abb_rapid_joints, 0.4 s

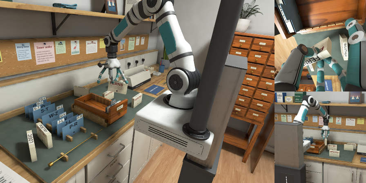R joints 16 27 101 -2 59 50, 547 -142 1018, -13 1 -99, 43 -90 -6, 15, tips 0 -16 146, 89 -29 145, 8 13 145, -8 13 146, -95 -30 143. Torso joints 722. Base. Camera -109 714 1410, 44 -81 -39, -85 -51 10
MoveAbsJ [15.6,26.8,101.2,-1.8,59.0,49.6], vmax, fine, tool0;
g_MoveTo 15.2;
Set_thumb [0.0,-16.1,145.6];
Set_index [89.1,-28.5,144.8];
Set_middle [8.0,13.3,145.0];
Set_ring [-7.5,13.1,145.5];
Set_little [-94.8,-30.5,143.3];
Set_torso [722.1];
Set_base [0.0,0.0,0.0];

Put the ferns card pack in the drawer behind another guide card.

MoveAbsJ [7.2,22.9,106.8,-3.1,60.8,26.8], vmax, fine, tool0;
g_MoveTo 0.4;
Set_thumb [0.0,12.0,124.6];
Set_index [89.2,-28.5,144.7];
Set_middle [2.0,-9.7,131.0];
Set_ring [-1.5,-11.9,129.5];
Set_little [-99.4,-31.9,139.6];
Set_base [-0.1,0.0,0.0];
